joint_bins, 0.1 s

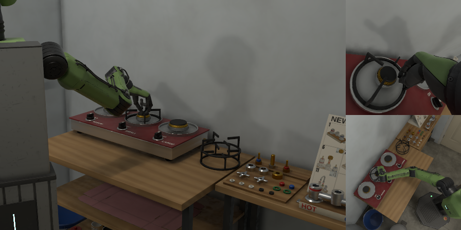R joints 21 49 78 -99 81, 441 -629 938, -4 -15 -99, -17 -97 15, 2, tips 16 39 124, 24 57 126, 6 55 126, -11 43 55. Torso joints 726. Base. Camera -1466 48 1559, 88 -38 -30, -39 -92 2

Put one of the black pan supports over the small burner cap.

128 128 128 128 128 16 127 126 127 128 129 128 128 129 128 128 128 128 128 128 128 128
